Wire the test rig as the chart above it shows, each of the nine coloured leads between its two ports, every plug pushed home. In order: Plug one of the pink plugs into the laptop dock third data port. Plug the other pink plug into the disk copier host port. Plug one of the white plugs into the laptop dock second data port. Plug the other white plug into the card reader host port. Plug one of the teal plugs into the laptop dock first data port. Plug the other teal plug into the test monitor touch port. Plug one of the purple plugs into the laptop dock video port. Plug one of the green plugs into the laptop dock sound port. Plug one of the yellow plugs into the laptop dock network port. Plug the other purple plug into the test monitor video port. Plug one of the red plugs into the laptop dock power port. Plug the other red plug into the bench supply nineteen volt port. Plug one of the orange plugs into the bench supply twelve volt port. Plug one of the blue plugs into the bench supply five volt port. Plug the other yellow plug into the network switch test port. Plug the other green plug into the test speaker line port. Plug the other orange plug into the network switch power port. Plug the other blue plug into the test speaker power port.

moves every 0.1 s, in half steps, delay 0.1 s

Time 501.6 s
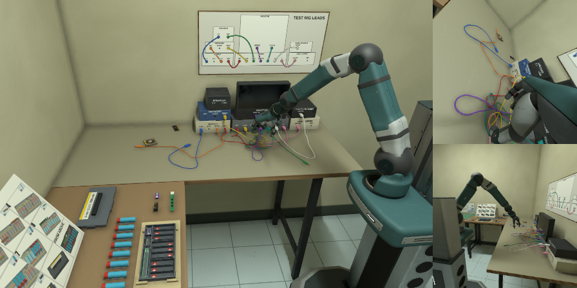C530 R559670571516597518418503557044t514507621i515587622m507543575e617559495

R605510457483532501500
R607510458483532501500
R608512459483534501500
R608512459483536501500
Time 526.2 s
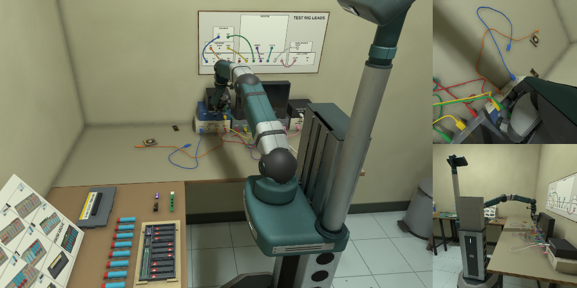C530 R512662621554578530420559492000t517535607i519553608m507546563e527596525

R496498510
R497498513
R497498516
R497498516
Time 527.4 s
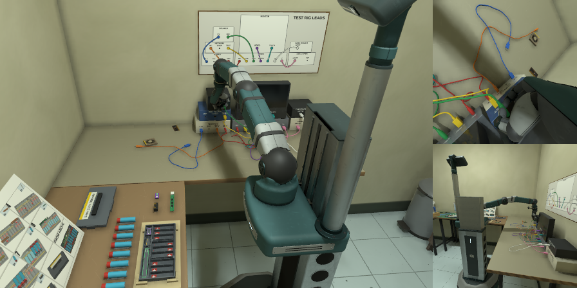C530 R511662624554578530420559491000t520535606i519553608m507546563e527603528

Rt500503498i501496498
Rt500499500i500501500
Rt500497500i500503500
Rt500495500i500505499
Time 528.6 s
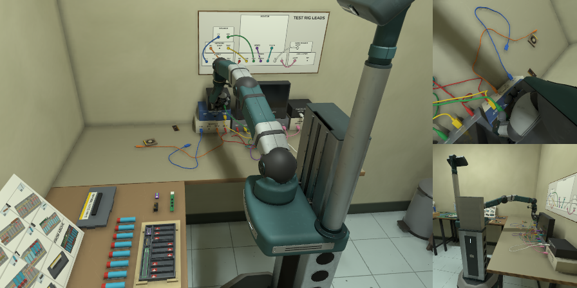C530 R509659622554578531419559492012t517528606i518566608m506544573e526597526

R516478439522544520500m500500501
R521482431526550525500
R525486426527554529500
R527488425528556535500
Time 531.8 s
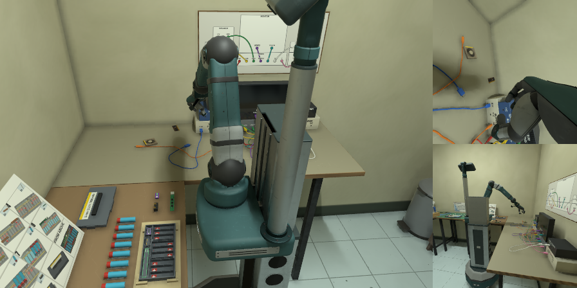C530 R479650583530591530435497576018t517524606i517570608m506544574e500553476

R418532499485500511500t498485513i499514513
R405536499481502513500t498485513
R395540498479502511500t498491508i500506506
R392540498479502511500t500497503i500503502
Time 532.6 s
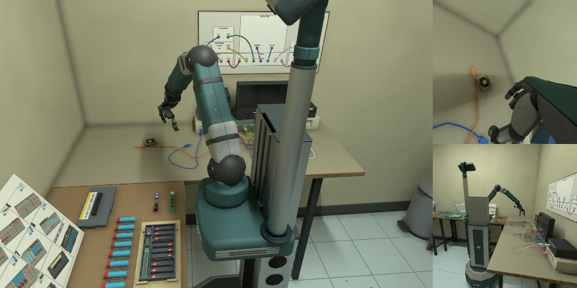C530 R440665582518598503437509577044t515507621i515587621m506544574e486563491

R391538497482508505500
R394542497480508504500
R406552497485506502500
R425562498490504502500
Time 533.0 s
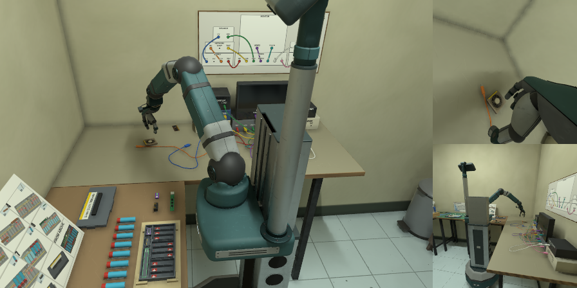C530 R419674581515598488441518579044t515506620i515587621m506544574e474574499

R450570496494502500500
R471572496499500501500
R486564498
R491554498
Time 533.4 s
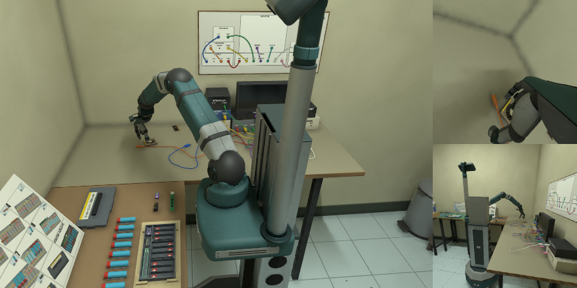C530 R410688580514598484442521579044t515506620i515587622m506544574e466585505

R498538493
R500526484500498500500
R505512467500496500500
R508504448500496500500
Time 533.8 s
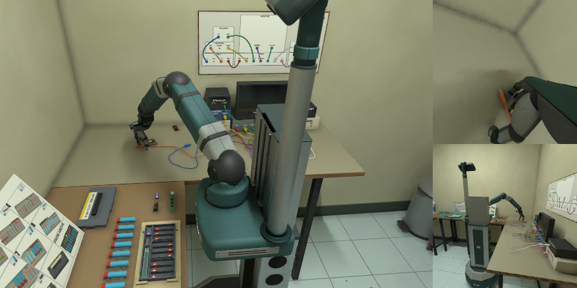C530 R409695578514598484441521578044t515506620i515588621m506544574e464589506

R510504437500496500500
R513504437499494499500
R517504438
R520502438499496499500i501497500
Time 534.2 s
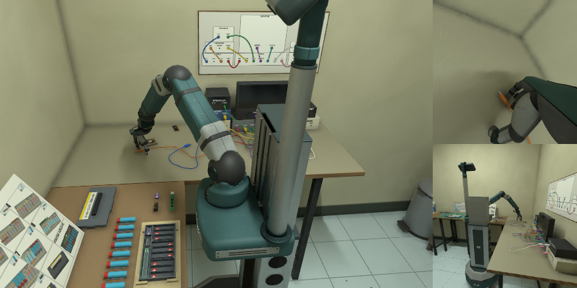C530 R411695567514598486438520576045t515506620i515590621m506544574e465582501

R525504439
R529502443497498497500i501496500
R531502444497498497500
R532500446i500497501
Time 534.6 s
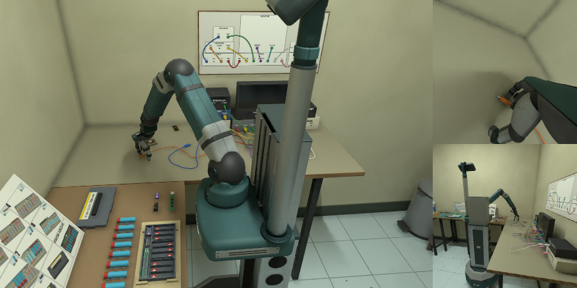C530 R416695555514598486437520575044t515507620i515588621m506544574e467575496

R527492454499498499500
R519480466
R509452481i500501500
R504426493
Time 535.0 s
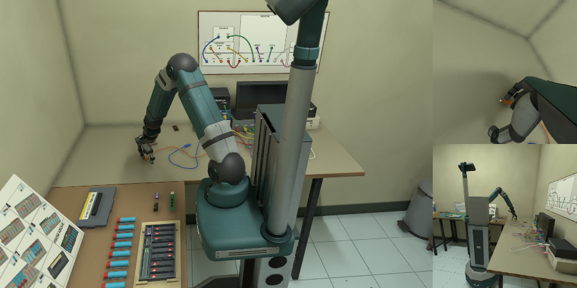C530 R421693547514598486436520574043t515506620i515585622m506544574e471569491

R501418499
R501428499
R501458499i500501500
hold
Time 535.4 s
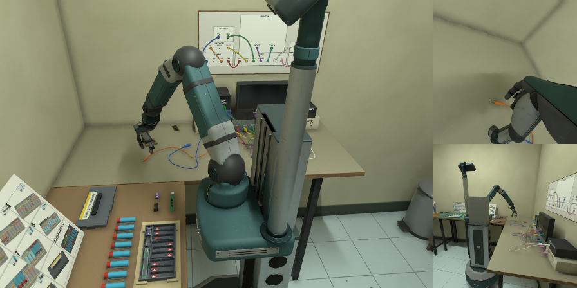C530 R422677546514598486436520574044t515507620i515587622m506544574e476562484

hold
hold
R499502501487520502500t500502498i500496494
R496504504475546502500t501510490i501488486
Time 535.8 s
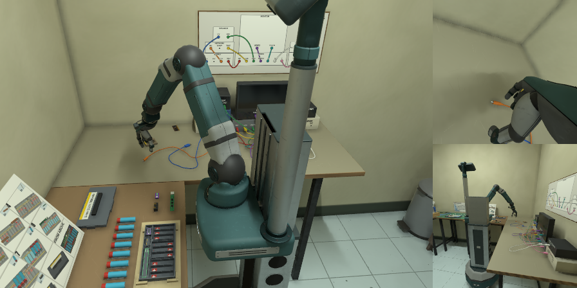C530 R422677546514598485437521575044t515507620i515587622m506544574e477562483

R495508509462568501500t501512486
R498510509457584500500t501510489i501491492
R498510509459592495500t501507494i501492498
R496510507461594490500t501509498i501489499
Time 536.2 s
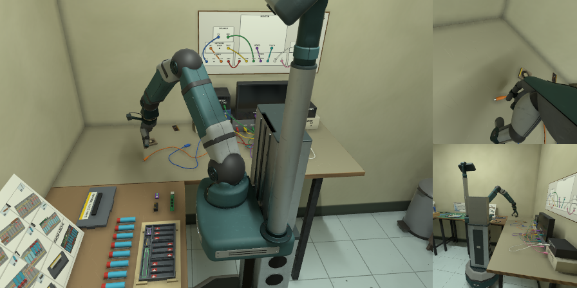C530 R420678546498590456480543588025t516519607i516574608m506544574e474565488

R495510509462596485500t501510499i501495499
R495510509468598479500i501495500
R493510507472596475500t499496500i500499500
R492510506477594469500t500498500i500498500
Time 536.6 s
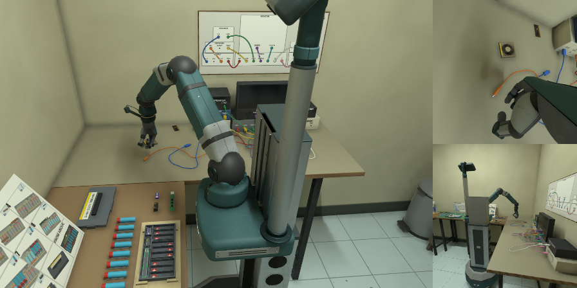C530 R418680548472579445542562566011t517529606i518566608m506544574e470572494

R491510508481594464500t500499500i500499500
R491508508485594457500t501503500
R491508508489592453500t500502500
R489510506492588445500t500503499i500496499m500500499
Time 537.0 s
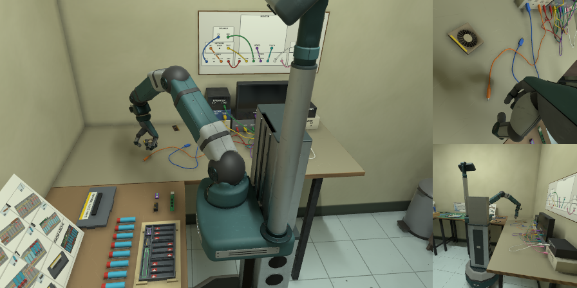C530 R416682550460582458586549514012t517527606i518565608m506544574e464582501

R489512506496584441500t500502500i500499500m500500501
R491512508500578439500t500502499i500497499m500500499
R492510509505566443500t500501500i500501500m500500501
R495508506506550454500
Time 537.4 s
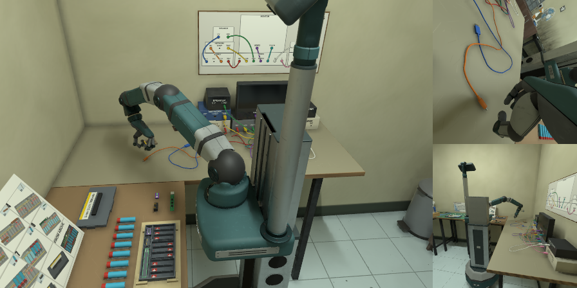C530 R415684552478595476591511459009t517530606i518563607m506544574e455601507

R497506503505528473500
R500504500501510490500
hold
R500500500
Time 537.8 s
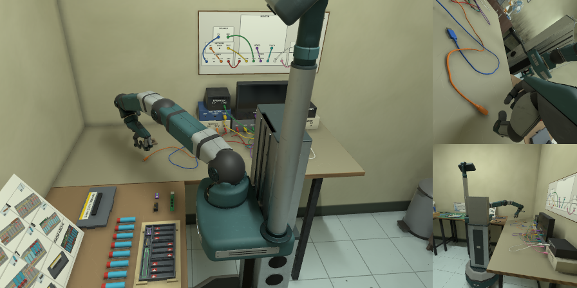C530 R415685552491598481583497444009t517530606i518564607m506544575e451615509

R500502503
R503520505
R508542512500502500500
R510560516500504500500
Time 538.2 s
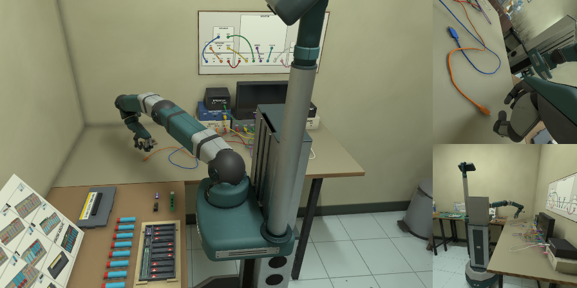C530 R415688553490598481583497444009t517530606i518564607m506544575e451617510

R510566516
R505556510501502501500
R502540504
R500520500
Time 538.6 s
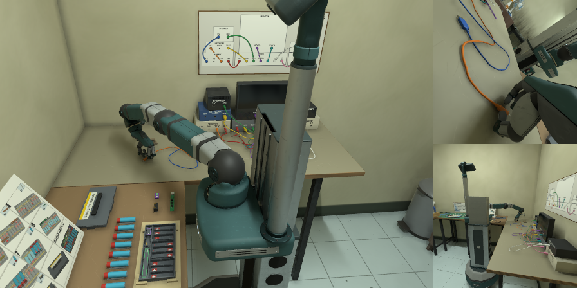C530 R417699556490598481582497442009t517530606i518564607m506544575e452628512

hold
R500502500500500500500i500501501
hold
Rt500499501
Rt500504501i500496501
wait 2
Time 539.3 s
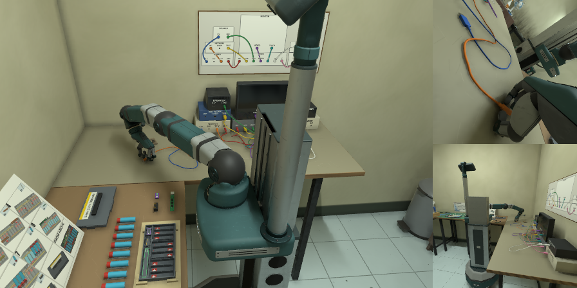C530 R417701556490598482581498442009t517530606i518564607m506544575e452629512

Rt501503500i501495500
hold
Ri500495500
Rt500497500i500495501
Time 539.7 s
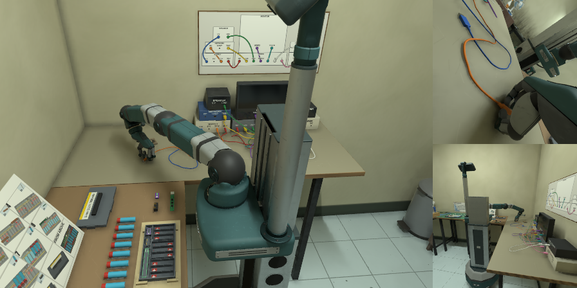C530 R417701556490598482581498442002t517534606i519559607m506544575e452629512

Rt500499499i500499499m500500499
Rt500502498i500498498m500500497
hold
Ri500498499m500500497
